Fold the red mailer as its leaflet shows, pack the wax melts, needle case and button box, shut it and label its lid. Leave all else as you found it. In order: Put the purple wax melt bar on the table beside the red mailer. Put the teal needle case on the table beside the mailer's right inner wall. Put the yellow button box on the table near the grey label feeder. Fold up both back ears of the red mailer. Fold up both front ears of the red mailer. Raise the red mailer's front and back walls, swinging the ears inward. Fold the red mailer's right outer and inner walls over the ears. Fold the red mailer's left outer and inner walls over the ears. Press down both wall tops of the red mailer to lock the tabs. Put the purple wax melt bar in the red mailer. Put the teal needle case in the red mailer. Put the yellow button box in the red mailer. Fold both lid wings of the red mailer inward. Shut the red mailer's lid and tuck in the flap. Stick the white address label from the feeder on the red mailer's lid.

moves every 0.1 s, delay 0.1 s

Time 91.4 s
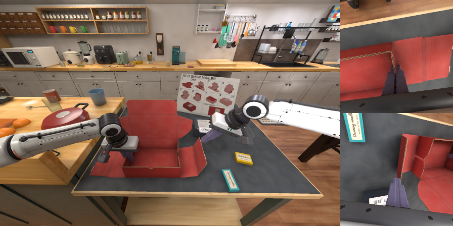C534 R539602344461586532410457504000e621538272 L453625333500598518400500503002e389554281 E500534

R480488501506503505540
R493496500502501502540
R499501501500500500540
R500501501500499500540
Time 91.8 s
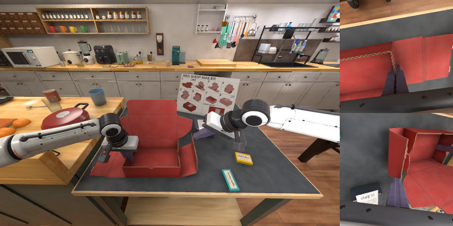C534 R530597344456579543413450504004e621539272 L453625333500598518400500503002e390554281 E500534

R500501500500500500540
R500501500499500500532
hold
R498502501501500500500
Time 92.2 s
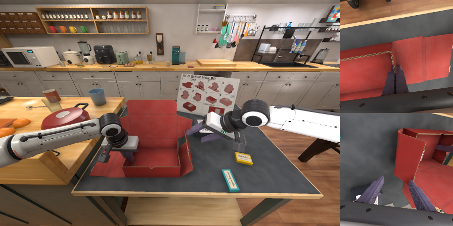C534 R530597344456579543413450504076e621539273 L453625333500598518400500503002e390554281 E500534

R489508501505503500500
R478515501508505499500
R472516500509505499500
R471514501508505500500e480513519
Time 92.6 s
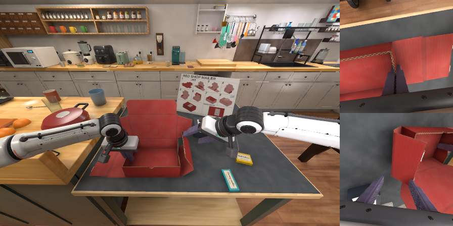C534 R525600345458576550413450504076e619541275 L453625333500598518400500503002e389554281 E500534

R471514501508505500500e479515519
R474514501508504500500
R484510500505502500500
R490511497500500501478
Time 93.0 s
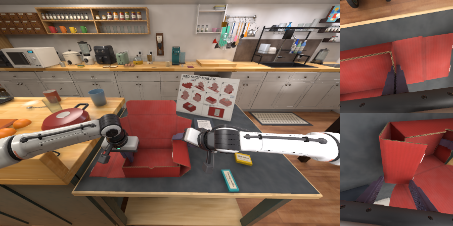C534 R514605346464568563413451504076e610548283 L453626333500598518400500502002e389554281 E500534

hold
hold
hold
hold
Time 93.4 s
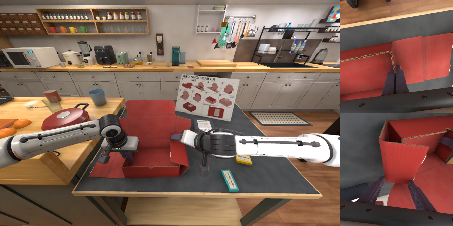C534 R513605346465567566413452503061e608549285 L453626333500598518400500502002e389554281 E500534

hold
R496514498498500500504
R492515498500501498500
R490517498501502495500
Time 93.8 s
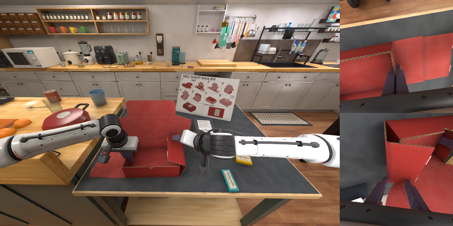C534 R512605346465566567413451503054e608550285 L453626333500598518400500503002e389554281 E500534

R491521498501502490500
R495523498501502487496
R497513503502501488500
R501508500501501486500
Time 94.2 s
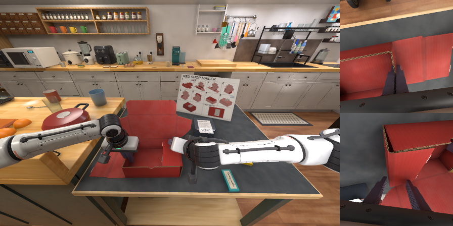C534 R508609345477566572407463503058e598552291 L453626333500598518400500503002e390554281 E500534

R502511499501501485500e473495512
R502515499500501485488e474495511
R501509501501501486500
R500508500501500487500
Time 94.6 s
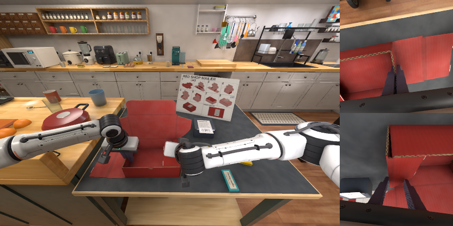C534 R508611345491566575402482504044e587551296 L453626333500598518400500503003e389554281 E500534

R501509500502500488500
R503511500502500488487
R506515499502500487500
R507518499502500489500
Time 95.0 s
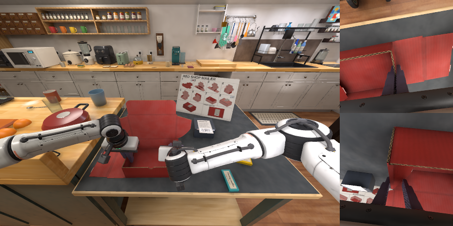C534 R508613345504563578400500504033e578551299 L453626333500598518400500503003e389554281 E500534

R508513500502500494500
R510510500501500498500
R512508500501500499500e506500499
R511506501
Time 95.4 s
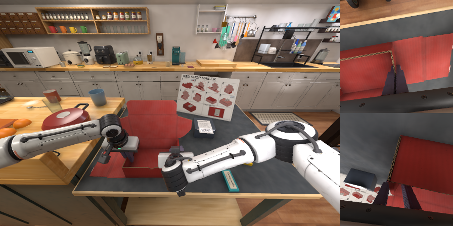C534 R510618344508559580401509504032e575554299 L453626333500598518400500503002e390554281 E500534

R509505501
hold
R507504502499502498500
hold
hold
